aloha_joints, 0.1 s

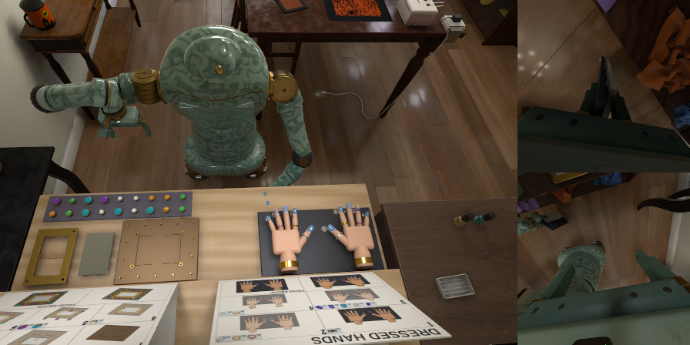R joints 133 78 -59 143 -107 146 -164, 370 -294 830, -6 1 -100, 1 -100 -1, 110. L joints 62 25 -93 67 55 -47 -69, 480 145 217, 6 -14 -99, 60 -78 15, 24. Torso joints 9. Base. Camera 984 73 1682, -47 7 -88, 5 100 5
[1.086, 0.429, -1.617, 1.165, 0.961, -0.823, -1.196, 0.22, 2.313, 1.353, -1.022, 2.504, -1.870, 2.553, -2.860, 1.00, 0.009, 0.000, 0.000, 0.000]

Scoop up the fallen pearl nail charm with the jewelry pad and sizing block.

[1.103, 0.405, -1.623, 1.146, 1.015, -0.891, -1.191, 0.13, 2.313, 1.353, -1.022, 2.504, -1.870, 2.553, -2.860, 1.00, 0.009, 0.000, 0.000, 0.000]
